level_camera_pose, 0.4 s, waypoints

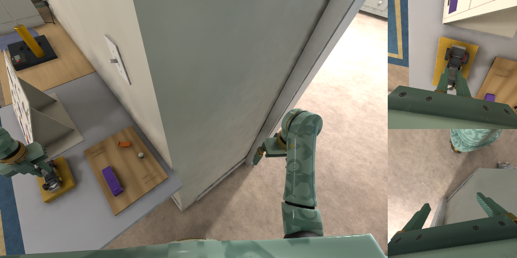R 279 570 276, 0 100 0, -100 0 -5, 110. L -530 587 242, -1 100 0, 78 1 63, 17. Base. Camera 660, 0 81 59, 100 0 0
R570642319500600500400500495110 L368647311499600500578501563017 B500500500

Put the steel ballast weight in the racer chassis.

L368648310500600500579500562008
